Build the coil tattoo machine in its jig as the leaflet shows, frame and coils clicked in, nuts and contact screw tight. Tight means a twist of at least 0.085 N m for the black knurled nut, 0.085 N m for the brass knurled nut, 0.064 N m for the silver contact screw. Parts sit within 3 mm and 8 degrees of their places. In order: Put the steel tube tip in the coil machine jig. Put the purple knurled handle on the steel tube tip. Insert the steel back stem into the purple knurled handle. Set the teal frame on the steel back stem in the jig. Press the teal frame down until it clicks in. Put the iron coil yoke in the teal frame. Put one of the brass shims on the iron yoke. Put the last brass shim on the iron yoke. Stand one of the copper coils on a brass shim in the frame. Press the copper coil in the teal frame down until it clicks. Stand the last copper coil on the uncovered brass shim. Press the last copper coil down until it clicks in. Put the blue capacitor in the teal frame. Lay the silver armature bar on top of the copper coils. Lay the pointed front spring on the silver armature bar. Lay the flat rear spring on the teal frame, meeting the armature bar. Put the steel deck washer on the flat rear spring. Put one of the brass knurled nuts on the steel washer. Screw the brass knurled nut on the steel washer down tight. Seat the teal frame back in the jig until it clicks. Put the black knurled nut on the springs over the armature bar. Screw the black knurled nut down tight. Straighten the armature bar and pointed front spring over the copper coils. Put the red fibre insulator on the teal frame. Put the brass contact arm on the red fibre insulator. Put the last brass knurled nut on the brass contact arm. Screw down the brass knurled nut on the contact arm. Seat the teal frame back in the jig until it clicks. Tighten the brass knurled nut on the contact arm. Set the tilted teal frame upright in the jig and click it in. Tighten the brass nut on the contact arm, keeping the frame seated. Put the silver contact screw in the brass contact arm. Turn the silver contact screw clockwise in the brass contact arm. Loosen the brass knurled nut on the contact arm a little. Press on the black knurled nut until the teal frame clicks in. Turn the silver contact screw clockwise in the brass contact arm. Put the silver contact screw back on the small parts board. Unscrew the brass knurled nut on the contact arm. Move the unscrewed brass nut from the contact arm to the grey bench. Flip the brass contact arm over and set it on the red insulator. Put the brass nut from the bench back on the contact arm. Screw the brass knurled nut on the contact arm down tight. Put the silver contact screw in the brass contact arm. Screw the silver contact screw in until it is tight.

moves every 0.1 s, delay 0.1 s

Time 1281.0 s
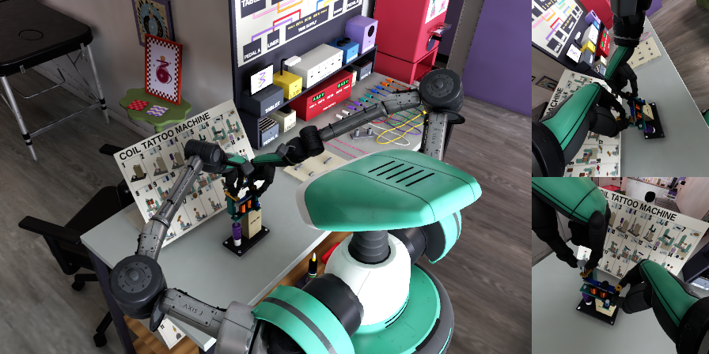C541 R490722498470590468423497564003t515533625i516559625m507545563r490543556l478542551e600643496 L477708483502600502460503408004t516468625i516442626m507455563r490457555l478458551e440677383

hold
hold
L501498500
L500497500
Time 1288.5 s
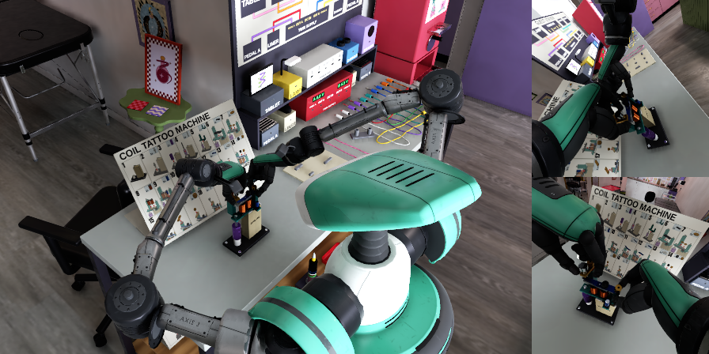C541 R490722498470590468423497564003t515534624i516559626m507545563r490543556l478542551e600643496 L478713484509599514447517417014t515474625i515433625m507457574r490459566l479461560e438686379

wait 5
L500500500
L501500501
hold
L501500501
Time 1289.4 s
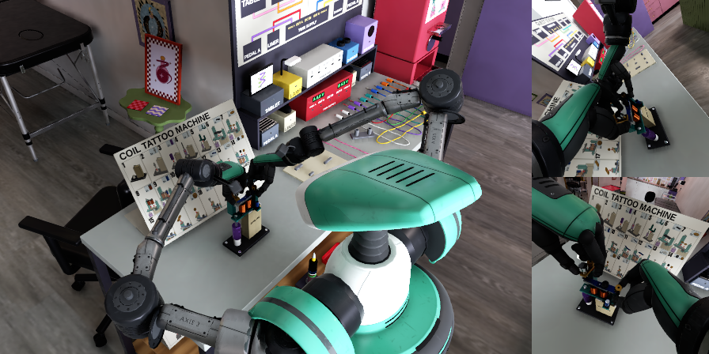C541 R490722498470590468423497564003t515534624i516559626m507545563r490543556l478542551e600643496 L478714484509599514447517417014t515474625i515433625m507457574r490459566l479461560e438686379

L501500501
L501500502
L501500502
hold
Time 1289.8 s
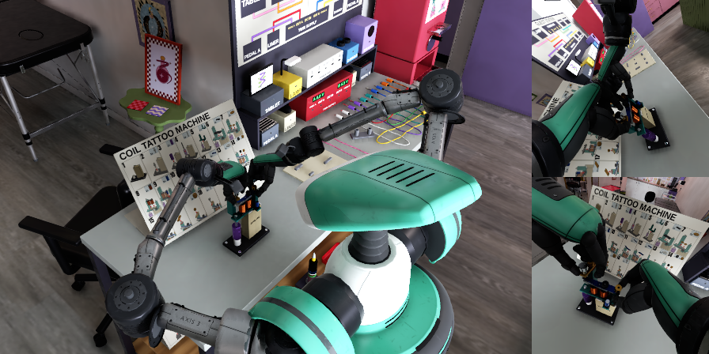C541 R490722498470590468423497564003t515534624i516559626m507545563r490543556l478542551e600643496 L478714484509599514447517417014t515474625i515433625m507457574r490459566l479461560e439686380

L501500501
L501501501
hold
Lt500498499
L501500501
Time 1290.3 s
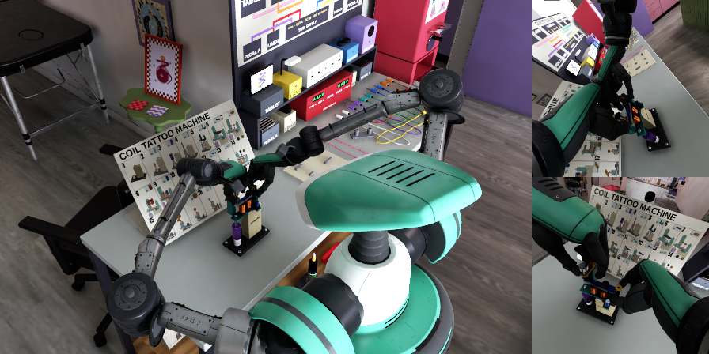C541 R490722498470590468423497564003t515534624i516559626m507545563r490543556l478542551e600643496 L479714485509599514447517417016t515475625i515433625m507457574r490459566l479461560e439686380

Lt500497499
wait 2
L501500501t500496499
Lt500495499
L501500502
L502499502t501494500
L502499502
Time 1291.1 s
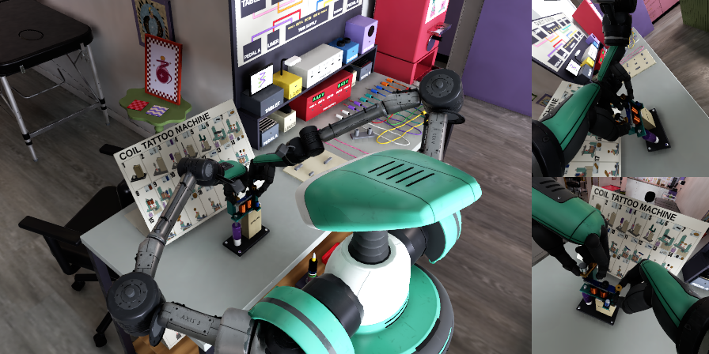C541 R490722498470590468423497564003t515534624i516559626m507545563r490543556l478542551e600643496 L479714485509599514447517417016t514476624i515433625m507457574r490459566l479461560e439686380

L502500503t501493499
Lt502491499
L502500502
Lt501489498
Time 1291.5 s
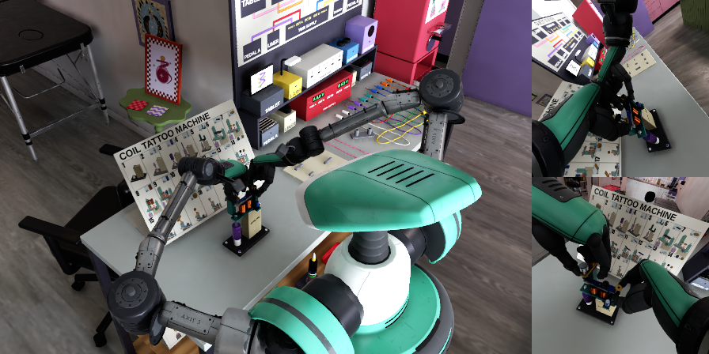C541 R490722498470590468423497564003t515534624i516559626m507545563r490543556l478542551e600643496 L479714485509599514447516417018t515478625i515433625m507457574r490459566l479461560e439686381

hold
R500500501 L500500501t502488498
Lt502487498
L501500501
Lt501488497
Lt501488497
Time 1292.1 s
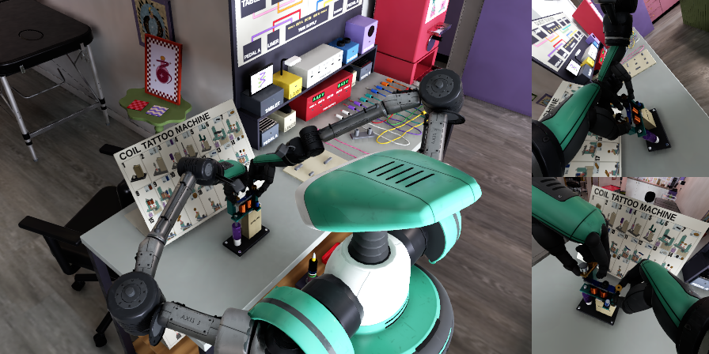C541 R490722498470590468423497564003t515534624i516559626m507545563r490543556l478542551e600643496 L479714485509599514447516417016t515475625i515433625m507457574r490459566l479461560e439686381

hold
Lt502487497
hold
L503500503
hold
Lt502487497
Rt504523491i503483493 L503500503
Lt502486496
L504500504
Lt502485496
hold
Lt502483496
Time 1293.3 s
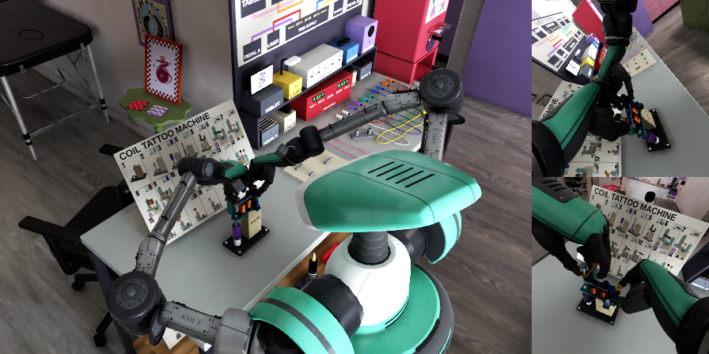C541 R490722498470590468423497564003t515534624i516559625m507545563r490543556l478542551e600643496 L479714485509599513447516416017t515476624i515433625m507457574r490459566l479461560e439686381

hold
Lt502482496
hold
R500500499 Lt503483496
R499500498 Lt503485497
hold
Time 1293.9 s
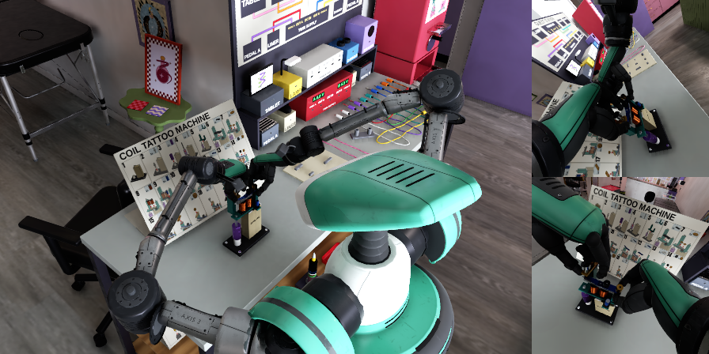C541 R490722498470590468423497564002t514535624i515560626m507545563r490543556l478542551e601643496 L479713486509599514447516416013t514473624i515433625m507457574r490459566l479461560e439686381

L503502503t503485497
R499500498
Lt504486497
hold
hold
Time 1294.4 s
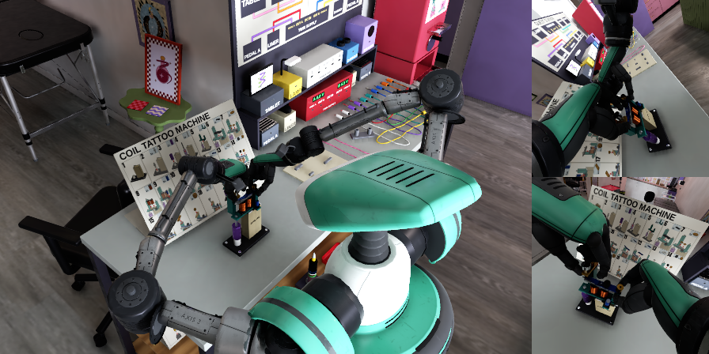C541 R490722498470590468423497564002t514535624i515560626m507545563r490543556l478542551e600643496 L479713486509599514447516416014t514473624i515433625m507457574r490459566l479461560e439686381

L503502502
L502502501
L502502500
L501502500
R499500499 L501502500
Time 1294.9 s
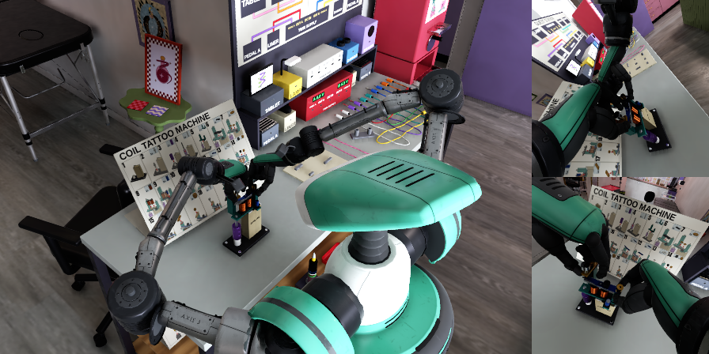C541 R490722498470590468423497564002t514535624i515560626m507545563r490543556l478542551e600643496 L479713485509599514447516416013t515472624i515433625m507457574r490459566l479461560e439686381

L501502500
L502501499t503488497
L501501499t503490497
R500500499 L501501499
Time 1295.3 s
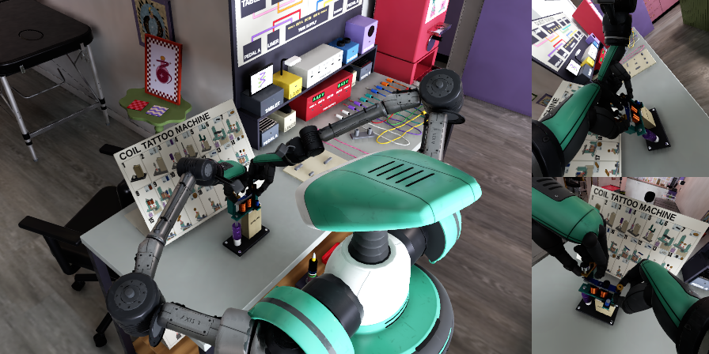C541 R490722498470590468423497564002t514535624i515560626m507545563r490543556l478542551e600643496 L479714484509599514447516417010t515470624i515433625m507457574r490459566l479461560e439686380

L500501499t503492498
L500501499t502494498
L500501499t502495499
Lt502497499
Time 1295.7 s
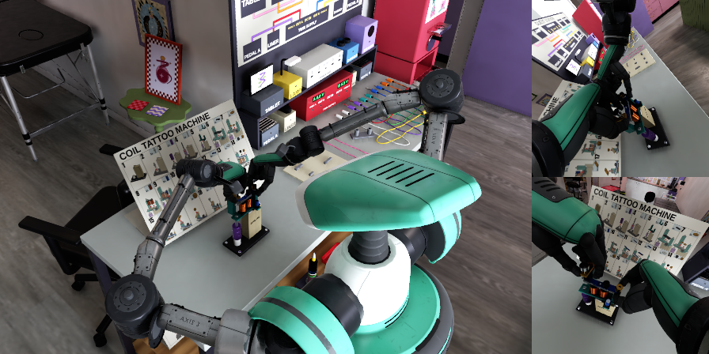C541 R490721498470590468423497564002t514535624i515560626m507545563r490543556l478542551e601643496 L478714484509599514447517417008t516468623i515433625m507457574r490459566l479461560e438687379

Lt501498500
Lt501499500
Lt501499500
Lt501500500
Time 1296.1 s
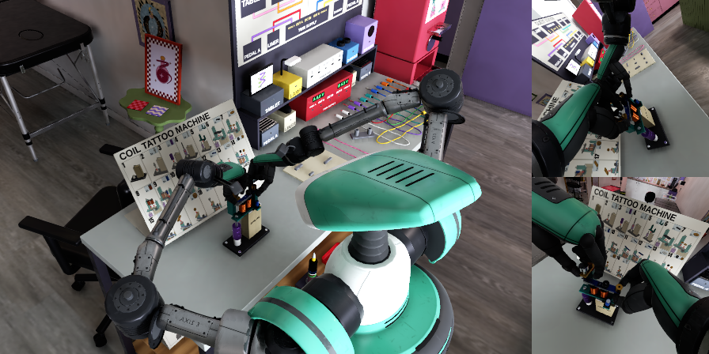C541 R490721498470590468423497564002t515535624i515560626m507545563r490543556l478542551e601643496 L478714484509599514447517417010t516470624i515433625m507457574r490459566l479461560e438687379

L501499500500499500500t500505500i500496500
L501499499500497500500t500506500
L500498499500495500500t500506500
L500498498500494500500t499504500
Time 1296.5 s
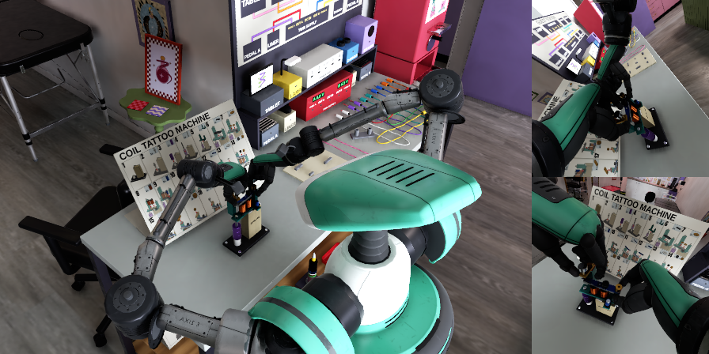C541 R490721498470590468423497564002t515535624i515560626m507545563r490543556l478542551e600643496 L478714483509599514450517415018t516476624i515429625m507457574r490459566l479461560e438686378

L500498498500494500500
L501499498500494500500
R501500500 L501499499500494500500
Rt504521492i503482494 L502499499500494500500
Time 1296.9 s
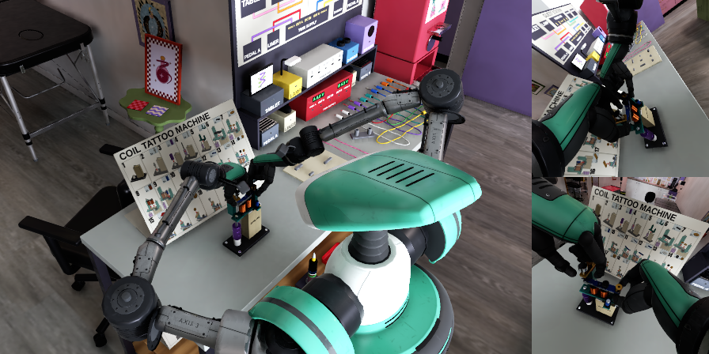C541 R490721498470590468423497564002t515535624i515560626m507545563r490543556l478542551e601643496 L479713483508599515458517411020t515478624i515429625m507457574r490459566l479461560e438685377

L502499500500494500500
L502499500500494500500
Ri503480492 L502499500500495500500
R501501499 L502499500500495500500
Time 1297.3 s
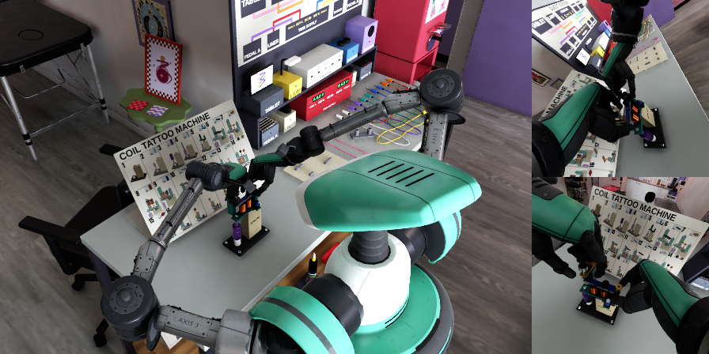C541 R490721498470590468423497564002t515535624i515561626m507545563r490543556l478542551e601643496 L479713483507599515464517408020t515478624i515429625m507457574r490459566l479461560e438684376

Rt504520492i503481493 L503499501500494501500
L504499500500494500500
L504500500500494500500
L502500500500494500500e501492501
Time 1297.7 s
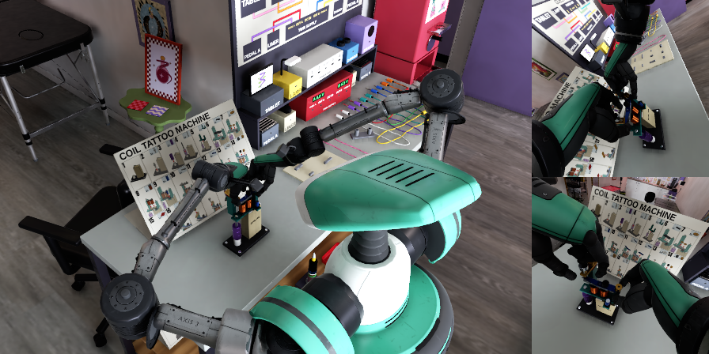C541 R490722497470590468423497564002t515535624i515560626m507545563r490543556l478542551e601643496 L480713483505599516472517406020t515478624i515429625m507457574r490459566l479461560e438682376

L503500502499495501500
L504500503499496501500
L506502505497497501500
L508502507496498501500
